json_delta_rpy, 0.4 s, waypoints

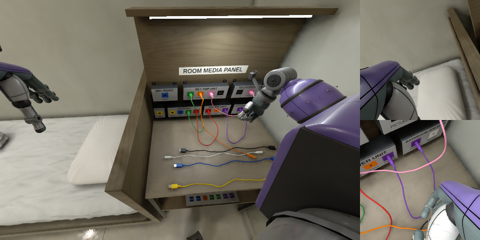R 357 -460 971, 7 64 -76, 9 -77 -64, 12, tips 18 28 106, 17 66 108, 6 43 74, -10 40 66. L 468 152 1187, 0 0 -100, -100 0 0, 96, tips 15 12 123, 21 -106 124, 4 -106 125, -13 -107 122. Base. Head -27 46. Camera 131 -36 1376, 62 -31 -72, -45 -89 0

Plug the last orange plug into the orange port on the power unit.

{"right": {"position": {"x": -60.3, "y": -50.0, "z": -48.8}, "rotation": {"roll": -18.5, "pitch": 10.1, "yaw": 14.1}, "thumb": {"thumb_x": 0.1, "thumb_y": -0.2, "thumb_z": 0.0}, "index": {"index_x": -0.1, "index_y": -0.2, "index_z": 0.0}, "middle": {"middle_x": 0.0, "middle_y": -0.4, "middle_z": -0.7}, "ring": {"ring_x": 0.0, "ring_y": 0.1, "ring_z": 0.0}}, "left": {"position": {"x": 0.0, "y": 0.2, "z": 0.4}}}
